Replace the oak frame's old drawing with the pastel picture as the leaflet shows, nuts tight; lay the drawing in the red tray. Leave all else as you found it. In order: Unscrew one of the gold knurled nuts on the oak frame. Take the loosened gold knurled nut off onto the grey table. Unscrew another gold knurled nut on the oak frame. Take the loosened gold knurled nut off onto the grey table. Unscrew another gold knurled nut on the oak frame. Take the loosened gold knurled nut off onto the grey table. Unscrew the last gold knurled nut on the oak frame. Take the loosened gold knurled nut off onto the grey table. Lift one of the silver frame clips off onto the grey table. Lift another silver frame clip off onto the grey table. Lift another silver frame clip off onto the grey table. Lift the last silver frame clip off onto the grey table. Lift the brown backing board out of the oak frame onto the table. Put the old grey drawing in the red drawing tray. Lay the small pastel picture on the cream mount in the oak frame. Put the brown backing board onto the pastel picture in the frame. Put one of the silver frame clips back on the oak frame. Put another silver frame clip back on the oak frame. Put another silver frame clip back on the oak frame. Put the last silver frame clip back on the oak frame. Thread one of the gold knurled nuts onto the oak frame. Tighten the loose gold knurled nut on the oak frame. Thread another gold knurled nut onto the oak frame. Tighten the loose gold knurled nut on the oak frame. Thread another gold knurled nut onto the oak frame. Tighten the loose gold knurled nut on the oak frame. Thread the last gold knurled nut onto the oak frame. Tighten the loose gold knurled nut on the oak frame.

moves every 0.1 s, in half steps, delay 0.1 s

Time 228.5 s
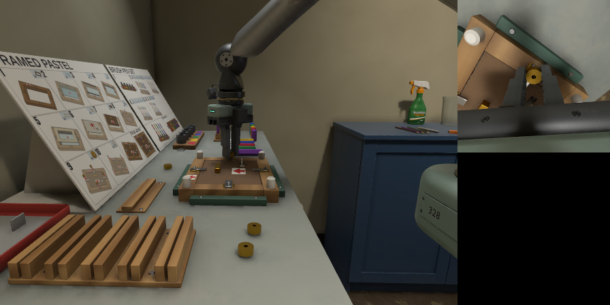C513 R502546436500600500577500563019e570434407

R499502498500606500500
R499502498500610500500
R499502498499610498500e473488478
R499502498500610500500
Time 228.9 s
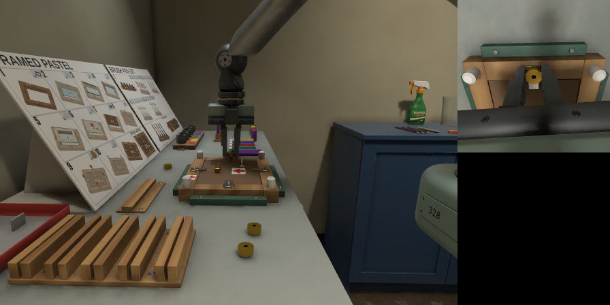C513 R502547436500600500600500494018e564430402

R499502498500610500500
R497502499500608500500
R497502499500608500500
R497502499500610500500
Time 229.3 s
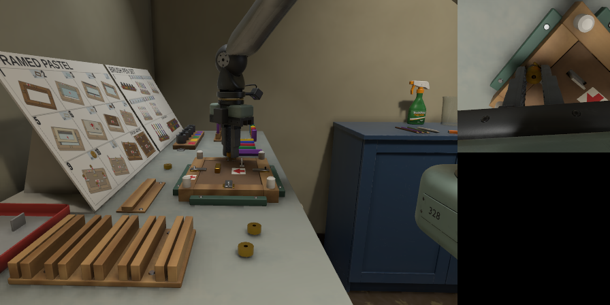C513 R503547435500600500562500422018e557427397

R498502501500610500500
R498502501500610500500
R498502501500610500500
R498502501500608500500
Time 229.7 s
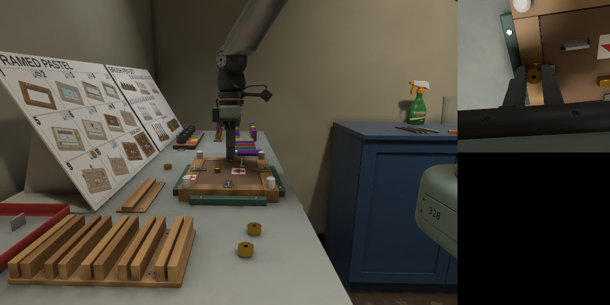C513 R502547435500600500483500402018e550426391

R498502501500608500500
R498502501500610500500
R498502501500610500500
R498502501500608500500e474504480
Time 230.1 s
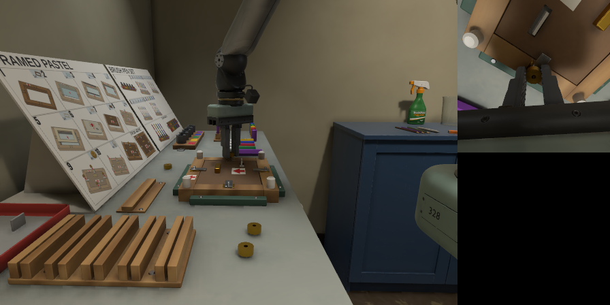C513 R502547435500600500415500447018e544425385

R499502503500608500500
R499502503500610500500
R499502503500610500500
R501502502502608499500
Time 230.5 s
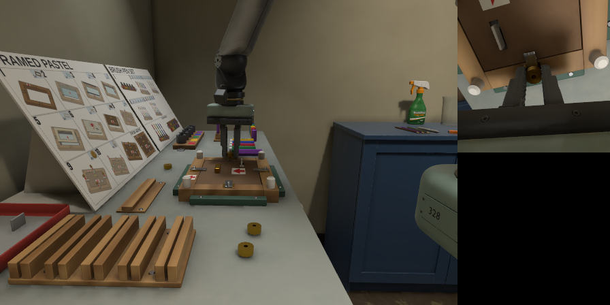C513 R502547435500600500404500528018e537426380

R501502502502608499500
R501502502500610500500
R501502502499610498500
R501502502499608498500
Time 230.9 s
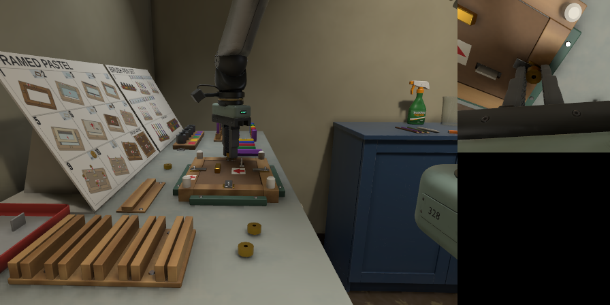C513 R502547435500600500457500590018e530428374

R501502502502608499500
R500502500502608499500
R500500500499600498500
R500500500499594498500
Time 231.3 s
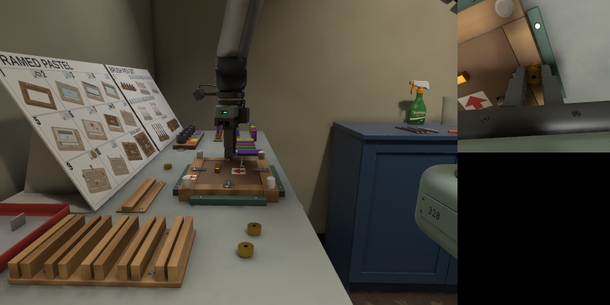C513 R502547435500600500538500592018e524432368

R500500500502592499500e480516483
R500500500502588499500
R500502500500574500500
R500502500500558500500e472526476
